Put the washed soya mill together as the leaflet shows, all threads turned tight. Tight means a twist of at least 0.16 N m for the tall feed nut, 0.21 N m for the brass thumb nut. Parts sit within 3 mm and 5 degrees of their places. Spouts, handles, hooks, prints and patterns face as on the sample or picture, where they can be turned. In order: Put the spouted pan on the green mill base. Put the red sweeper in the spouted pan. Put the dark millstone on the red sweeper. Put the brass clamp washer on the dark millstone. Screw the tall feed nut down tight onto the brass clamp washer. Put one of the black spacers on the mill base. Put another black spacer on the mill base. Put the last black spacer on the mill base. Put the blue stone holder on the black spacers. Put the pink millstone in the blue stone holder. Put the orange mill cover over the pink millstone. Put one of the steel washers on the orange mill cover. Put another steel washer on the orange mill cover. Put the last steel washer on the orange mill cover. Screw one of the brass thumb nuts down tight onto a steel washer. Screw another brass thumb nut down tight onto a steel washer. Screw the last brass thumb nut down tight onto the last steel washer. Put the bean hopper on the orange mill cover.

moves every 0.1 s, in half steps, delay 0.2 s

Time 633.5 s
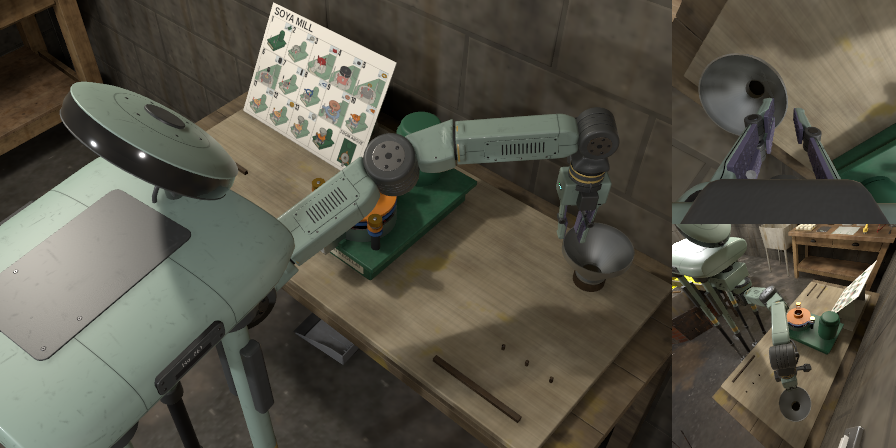C546 R601776510500600501400500499025e512730511

hold
R498508499498500499500
R497516498
R497530498
R497540498
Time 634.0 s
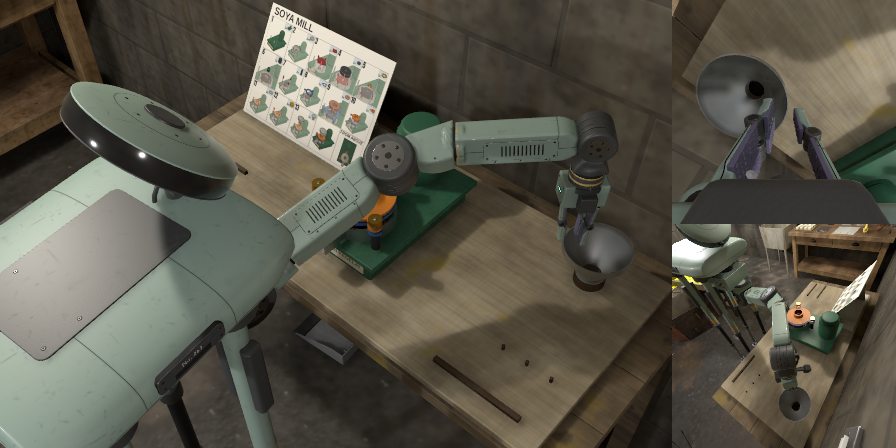C546 R601778509500600500400500499025e512730512

R498536499
R500524500500500500476
R500514500
hold
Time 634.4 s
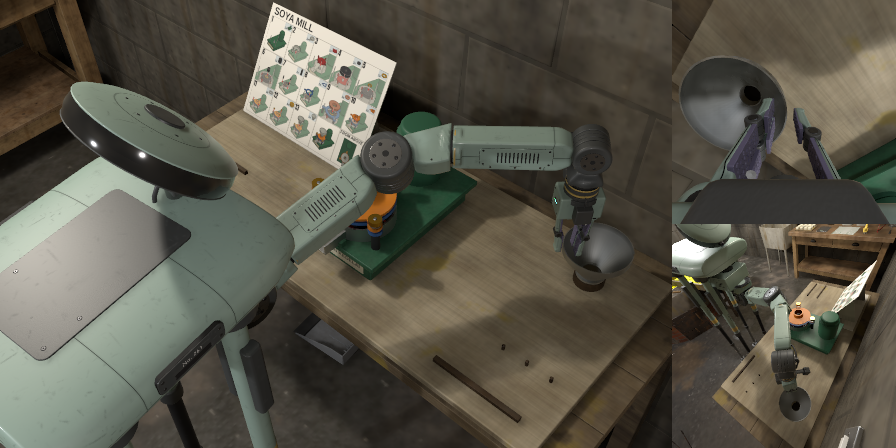C546 R601785509500600500400500499025e511732515

hold
R500500500
hold
hold
